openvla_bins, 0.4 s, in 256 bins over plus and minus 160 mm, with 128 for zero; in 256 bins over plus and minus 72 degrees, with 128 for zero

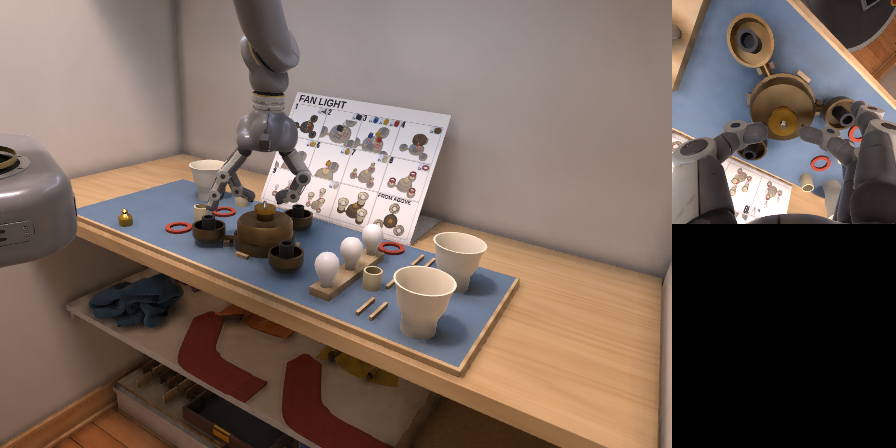R -139 -47 965, -9 92 38, -100 -7 -6, 37, tips 0 -32 158, 30 95 176, 0 29 161, -30 95 176. Base. Camera 440, 6 -92 -38

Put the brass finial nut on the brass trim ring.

128 119 125 128 128 128 75 128 128 128 128 150 115 128 130 128 128 149 115 128 128 128
